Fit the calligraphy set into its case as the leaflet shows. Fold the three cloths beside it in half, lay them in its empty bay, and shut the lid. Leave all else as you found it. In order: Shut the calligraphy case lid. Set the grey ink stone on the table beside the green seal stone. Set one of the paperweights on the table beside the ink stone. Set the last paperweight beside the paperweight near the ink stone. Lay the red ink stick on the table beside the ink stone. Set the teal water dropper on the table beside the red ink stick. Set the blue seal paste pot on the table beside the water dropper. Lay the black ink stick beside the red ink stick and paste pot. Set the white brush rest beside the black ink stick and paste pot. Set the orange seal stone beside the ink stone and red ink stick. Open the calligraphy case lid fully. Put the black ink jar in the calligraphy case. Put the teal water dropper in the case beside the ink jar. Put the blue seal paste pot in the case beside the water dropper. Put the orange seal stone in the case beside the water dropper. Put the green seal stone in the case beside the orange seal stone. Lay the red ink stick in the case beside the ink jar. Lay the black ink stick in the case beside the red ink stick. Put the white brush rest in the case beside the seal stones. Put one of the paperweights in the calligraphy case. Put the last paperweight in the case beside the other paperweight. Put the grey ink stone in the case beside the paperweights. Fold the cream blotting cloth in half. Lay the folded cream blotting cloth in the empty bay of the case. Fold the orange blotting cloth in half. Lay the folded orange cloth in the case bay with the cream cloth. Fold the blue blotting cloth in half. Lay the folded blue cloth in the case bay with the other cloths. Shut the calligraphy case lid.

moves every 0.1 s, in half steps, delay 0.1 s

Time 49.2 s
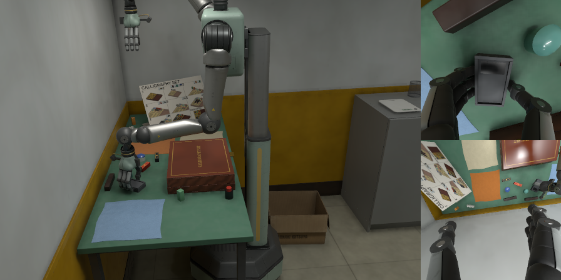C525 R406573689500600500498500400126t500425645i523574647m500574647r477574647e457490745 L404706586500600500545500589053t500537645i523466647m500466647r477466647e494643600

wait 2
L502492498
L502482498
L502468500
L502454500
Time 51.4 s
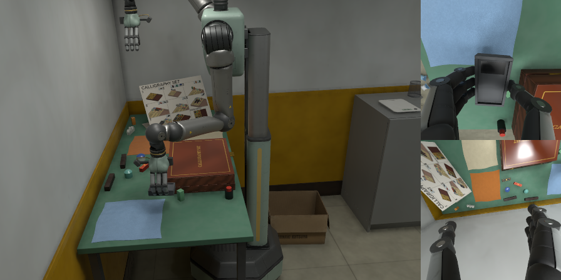C525 R406573689500600500498500400126t500425645i523574647m500574647r477574647e457491745 L446687544500600500502500600053t500537645i523466647m500466647r477466647e510643607

L564540480498492498500
L538558488500494498500
L519558495
L506546499
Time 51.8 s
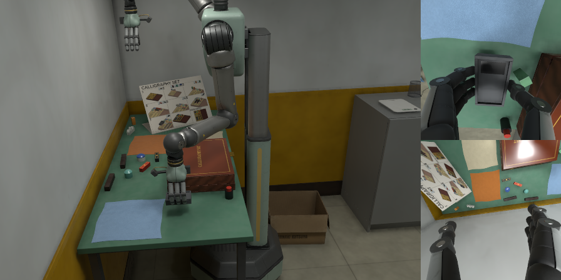C525 R406573689500600500498500400126t500425645i523574647m500574647r477574647e457491745 L461696539500600500495500600053t500537645i523466647m500466647r477466647e514643612

L502532500
L502520500
L504512501
L502506502
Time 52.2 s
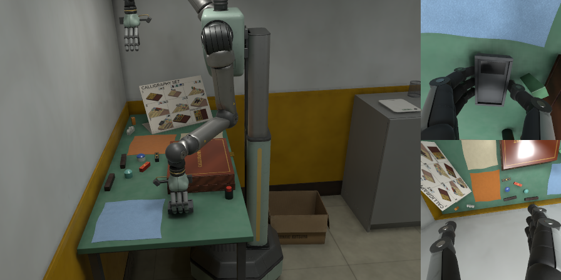C525 R406573689500600500498500400126t500425645i523574647m500574647r477574647e457491745 L461705539500600501495499600053t500537645i523466647m500466647r477466647e514643612

L502502502
hold
hold
hold
hold
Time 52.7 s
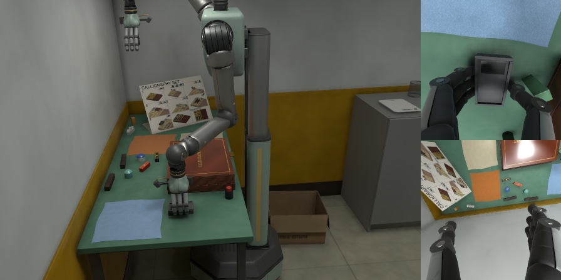C525 R406573689500600500498500400126t500425645i523574647m500574647r477574647e457491745 L461706539500600500495500600053t500537645i523466647m500466647r477466647e514642612

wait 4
L502498500t500489498i500507499m500506499r500506499
Lt500499500i500501500m500501500r500501500
Lt500501500i500499500m500499500r500499500
hold
Lt500500499i500499500m500499500r500499500
Lt500501500i500498500m500499500r500499500
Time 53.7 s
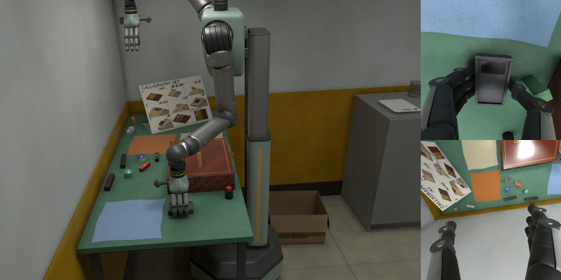C525 R406573689500600500498500400126t500425645i523574647m500574647r477574647e457491745 L461706539500600500495500600057t500540645i523465647m500465647r477465647e514642612

Lt500503500i500496500m500496500r500496500
Lt500504500i500496500m500496500r500496500
Lt500503500
Lt500501500i500498500m500498500r500498500
hold
Lm500499500r500499500
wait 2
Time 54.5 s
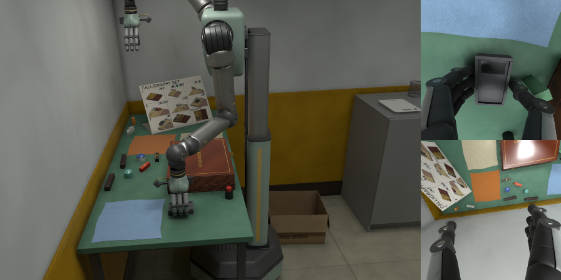C525 R406573689500600500498500400126t500425645i523574647m500574647r477574647e457491745 L461706539500600500495500600064t500542645i523461647m500461647r477461647e514643612

L502486502
L502470502
L500454500
L498444502500502500500
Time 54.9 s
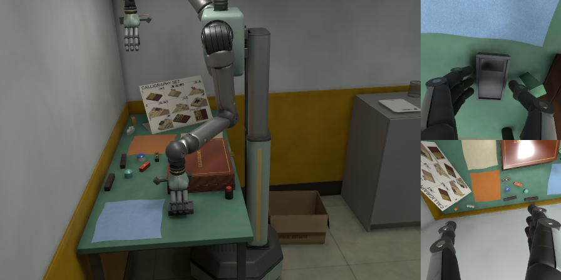C525 R406573689500600500498500400126t500425645i523574647m500574647r477574647e457491745 L461702539500600500495500600064t500542645i523461647m500461647r477461647e514642613

L480436509500506500500
L465436517500510500500
L473458514500508500500
hold
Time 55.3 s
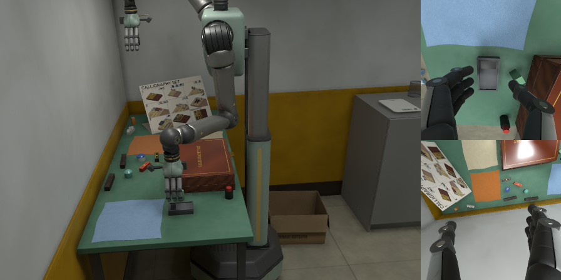C525 R406573689500600500498500400126t500425645i523574647m500574647r477574647e457491745 L456689541500600500500500600064t500542645i523461647m500461647r477461647e514643610

L500498500
hold
hold
hold
L465482517500510502500t500496500i500504500m500504500r500504500
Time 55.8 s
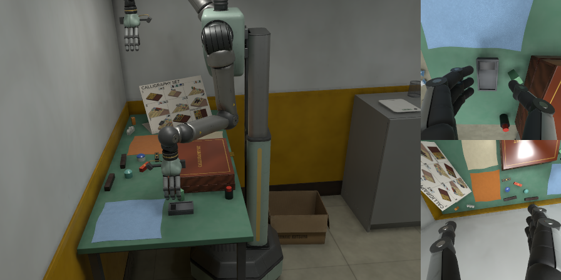C525 R406573689500600500498500400126t500425645i523574647m500574647r477574647e457491745 L456689541500600500500500600064t500542645i523461647m500461647r477461647e514643610

L429468537500522502500t500493500i500507500m500507500r500507500
L422470556500528500500t500490500i500510500m500510500r500510500
L435484566500532500500t500488500i500511500m500511500r500511500e485500495
L445492576500534500500t500497500i500502500m500502500r500502500e489500506
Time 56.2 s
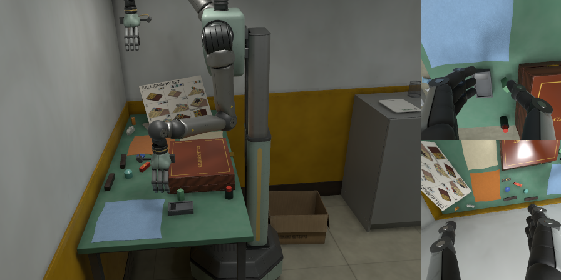C525 R406573689500600500498500400126t500425645i523574647m500574647r477574647e457491745 L444684548500600500514500599053t500537645i523466647m500466647r477466647e511643606

L448496585502536500500t500491498i500505499m500505499r500505499e493500505
L449498587502536500500t500498500i500503500m500502500r500503500e491500503
L448498585500534502500t500499500i500501500m500501500r500501500
L445498586502536502500t500494499i500504499m500504499r500504499
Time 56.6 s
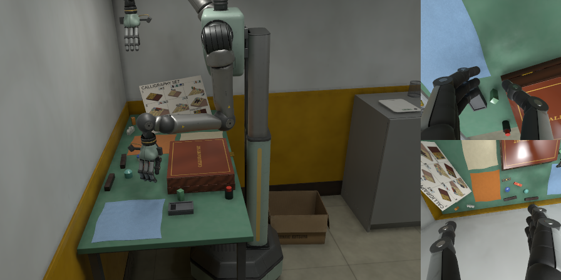C525 R406573689500600500498500400126t500425645i523574647m500574647r477574647e457490745 L430683568500600499543500590038t500529644i523473647m500473646r477473647e509643607

L448498585502536500500t500500501i500501500m500501500r500501500
L449500587502536500500t500499500i500501500m500501500r500501500
L450498585502534500500t500501501
L450498585500534500500
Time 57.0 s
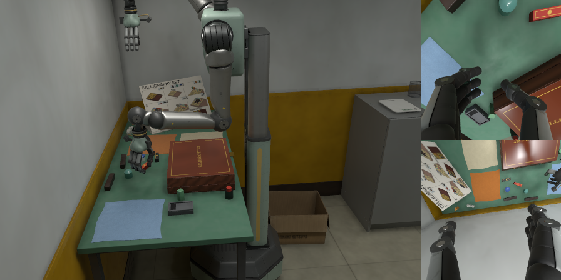C525 R406573689500600500498500400126t500425645i523574647m500574647r477574647e457490745 L417683587500600500566500575036t500528644i523474646m500474646r477474646e503643606

L450498585500536502500
L447498587502538502500
L447498587502536500500
L448500585502536500500
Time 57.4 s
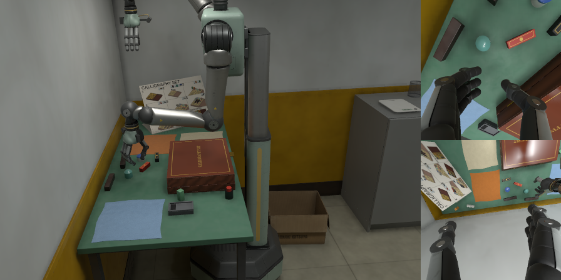C525 R406573689500600500498500400126t500425645i523574647m500574647r477574647e457490745 L405683606500600499584500554036t500528645i523474646m500474646r477474646e493642607

L450502583502534500500
L450506585502532500500
L450514583500528502500
L453526579500522502500
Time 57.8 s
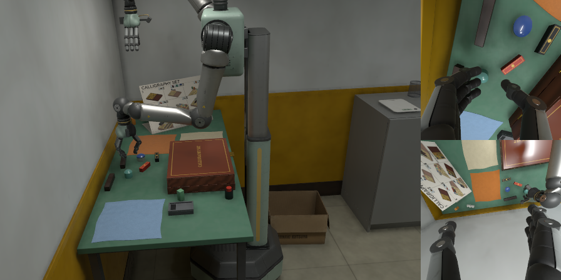C525 R406573689500600500498500400126t500425645i523574647m500574647r477574647e457490745 L393685625501600499595500531036t500528645i523474646m500474646r477474646e480639610

L455532576502520500500
L461530565502516500500
L472522550502512502500
L483514532502508502500
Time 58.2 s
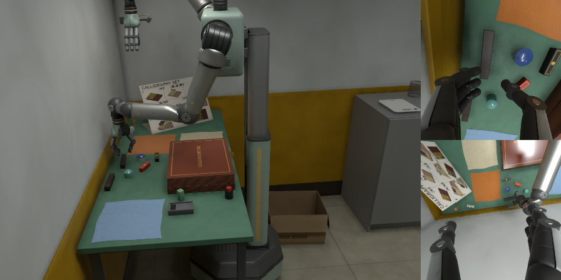C525 R406573689500600500498500400126t500425645i523574647m500574647r477574647e457490745 L384691639501600499598500519036t500528645i523474646m500474646r477474646e470635613

L491508521
L494504511500502500500
L497502508500502500500
hold
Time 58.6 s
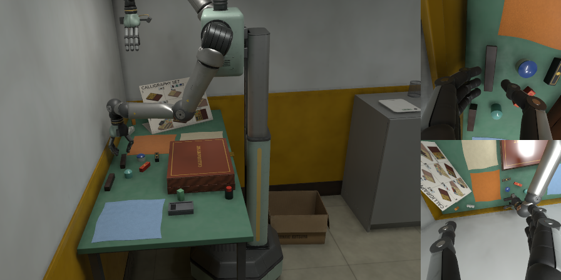C525 R406573689500600500498500400126t500425645i523574647m500574647r477574647e457490745 L381693644500600499599500515036t500528645i523474646m500474646r477474646e466633614

hold
hold
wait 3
L503498496
hold
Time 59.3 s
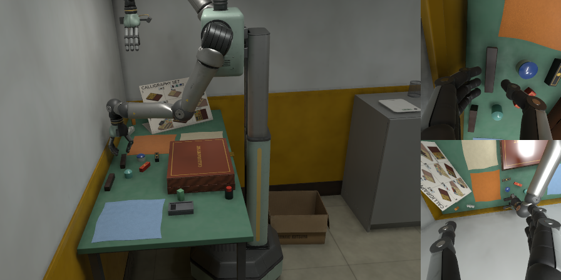C525 R406573689500600500498500400126t500425645i523574647m500574647r477574647e457490745 L381694645500600499599500514036t500528645i523474646m500474646r477474646e466633614

hold
hold
L502508498
L500518498
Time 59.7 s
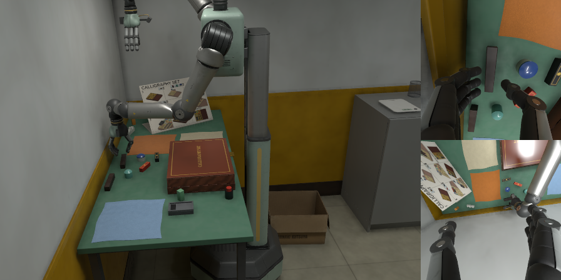C525 R406573689500600500498500400126t500425645i523574647m500574647r477574647e457490745 L381694644500600500599500514036t500528645i523474646m500474646r477474646e466633614

L500530498
L501536496
L503536496
L502528498
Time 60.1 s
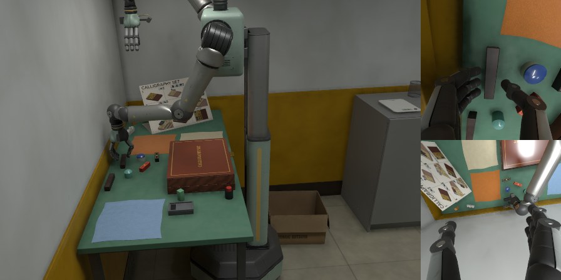C525 R406573689500600500498500400126t500425645i523574647m500574647r477574647e457490745 L381701644500600499599500514036t500528645i523474646m500474646r477474646e465633613

L502520498
L502514498
L502508498
L502504498
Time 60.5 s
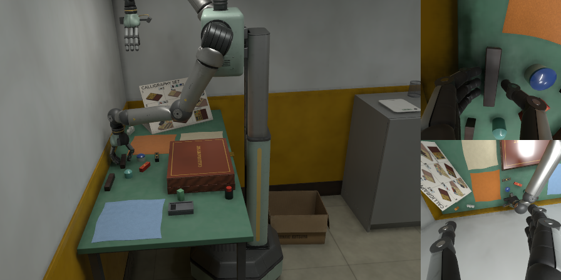C525 R406573689500600500498500400126t500425645i523574647m500574647r477574647e457490745 L381706644500600499599500514036t500528645i523474646m500474646r477474646e464632613

hold
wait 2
Lt500496500i500503500m500503500r500503500
Lt500495500i500504500m500504500r500505500
Lt500495500i500504500m500504500
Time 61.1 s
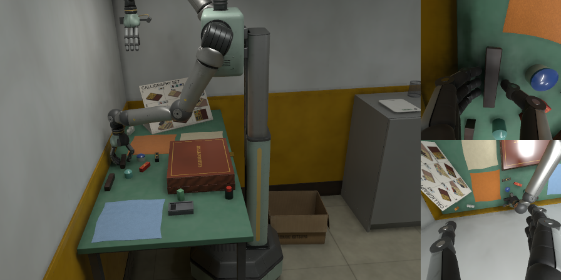C525 R406573689500600500498500400126t500425645i523574647m500574647r477574647e457490745 L381706644500600500599500514032t500526645i523477646m500476646r477477646e464632613

Lt500495500i500504500m500504500r500505500
Lt500495500i500504500m500504500r500505500
Lt500495500i500504500m500504500
Lt500495500i500504500m500504500r500505500
